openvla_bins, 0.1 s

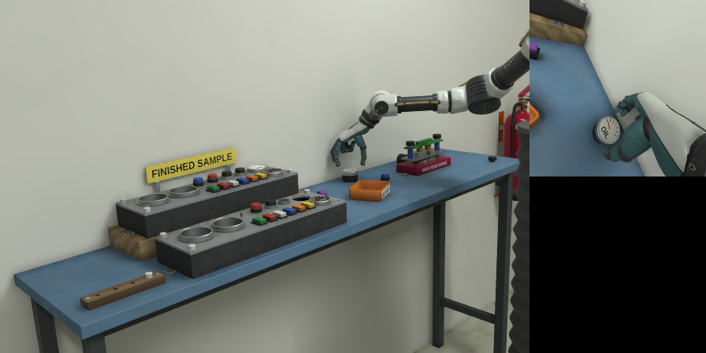R 286 -49 2049, 6 97 24, -97 1 23, 66, tips 15 6 124, 24 87 126, 6 88 125, -10 40 66, -21 39 60. Base. Camera 535, -6 -97 -24

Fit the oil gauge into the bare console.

128 131 128 128 128 128 176 128 128 128 128 128 128 128 128 128 128 128 128 128 128 128 128 128 128
